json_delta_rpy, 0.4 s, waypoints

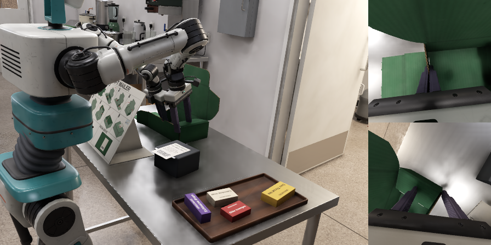R 542 -86 80, 26 0 -97, -93 -27 -24, 79. L 615 120 18, 38 0 -93, -1 -100 0, 2. Base. Camera -368 -1053 573, 65 68 -34, 74 -67 7

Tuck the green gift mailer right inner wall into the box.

{"right": {"position": {"x": 4.6, "y": -3.1, "z": -6.1}, "rotation": {"roll": 0.4, "pitch": 0.3, "yaw": 5.5}, "grip": 0.60}, "left": {"position": {"x": -2.1, "y": 0.7, "z": -14.8}, "rotation": {"roll": 0.0, "pitch": 1.7, "yaw": -0.4}, "grip": 0.00}}
